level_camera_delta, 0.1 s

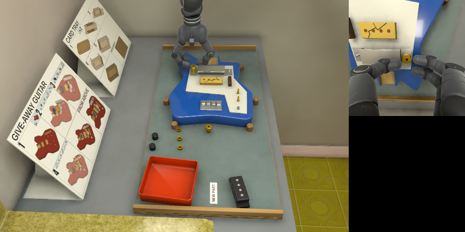R 36 822 1210, 1 100 0, -99 1 12, 24, tips 0 -24 159, 15 23 160, -15 23 160. Base. Camera 911, -3 67 74, 100 5 0

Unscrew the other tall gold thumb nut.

R501508499500500500499t500500500i500500500m500499500 B500500500
